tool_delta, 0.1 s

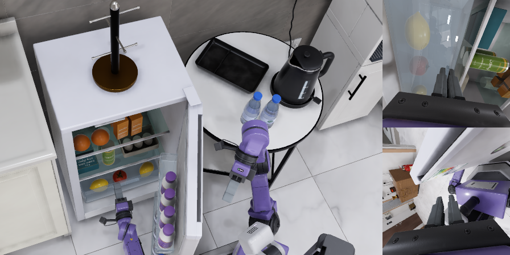R 289 1458 622, -28 71 -64, 26 70 66, 14. L -67 2097 913, -26 2 96, -1 -100 2, 7. Camera 2305, 10 86 50, 99 -12 0

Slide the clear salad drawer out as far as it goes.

R500500500 L498497490502500500493
